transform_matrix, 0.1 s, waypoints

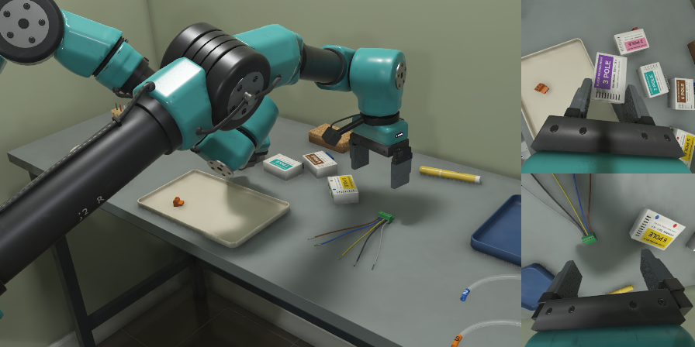R 822 -337 867, 0 -1 -100, 33 94 -1, 94. L 743 -59 868, 42 57 -71, 80 -60 -2, 49. Camera -93 -788 1405, 69 56 -46, 59 -80 -8
right matrix: -0.945 0.327 -0.002 0.822 0.327 0.945 -0.011 -0.337 -0.002 -0.011 -1.000 0.867; gripper: 0.094
left matrix: 0.438 0.796 0.418 0.743 0.557 -0.605 0.569 -0.059 0.706 -0.016 -0.708 0.868; gripper: 0.049

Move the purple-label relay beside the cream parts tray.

right matrix: -0.946 0.324 0.002 0.823 0.324 0.946 -0.009 -0.336 -0.004 -0.008 -1.000 0.868
left matrix: 0.252 0.919 0.302 0.682 0.577 -0.393 0.715 -0.079 0.776 -0.006 -0.630 0.862; gripper: 0.039
